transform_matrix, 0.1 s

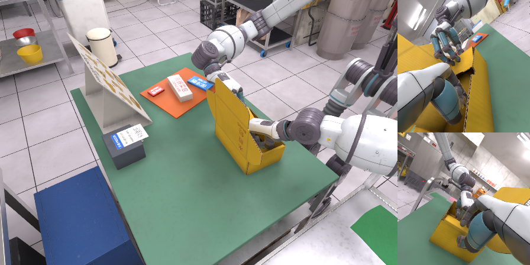R 593 -142 86, 3 45 -89, 6 89 45, 28, tips 22 31 152, 30 75 151, 6 84 153. L 608 -27 20, 23 -13 -97, -33 92 -20, 0, tips 30 -53 100, 29 -45 147, 8 -55 93. Base. Camera 1068 398 731, -35 -60 -72, -86 52 -1
right matrix: -0.998 0.061 0.035 0.593 0.070 0.892 0.446 -0.142 -0.004 0.447 -0.894 0.086; gripper: 0.028; thumb: 0.022 0.031 0.152; index: 0.030 0.075 0.151; middle: 0.006 0.084 0.153
left matrix: -0.917 -0.328 0.226 0.608 -0.361 0.923 -0.129 -0.027 -0.166 -0.200 -0.966 0.020; gripper: 0.000; thumb: 0.030 -0.053 0.100; index: 0.029 -0.045 0.147; middle: 0.008 -0.055 0.093
base: 0.000 0.000 0.000

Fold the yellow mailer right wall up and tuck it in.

right matrix: -0.997 0.062 0.040 0.595 0.074 0.836 0.544 -0.135 0.000 0.545 -0.838 0.088; gripper: 0.024; thumb: 0.021 0.030 0.152; index: 0.030 0.073 0.153; middle: 0.006 0.079 0.153
left matrix: -0.917 -0.328 0.228 0.609 -0.360 0.925 -0.120 -0.021 -0.171 -0.192 -0.966 0.001; thumb: 0.030 -0.055 0.100; index: 0.030 -0.042 0.146; middle: 0.008 -0.054 0.094
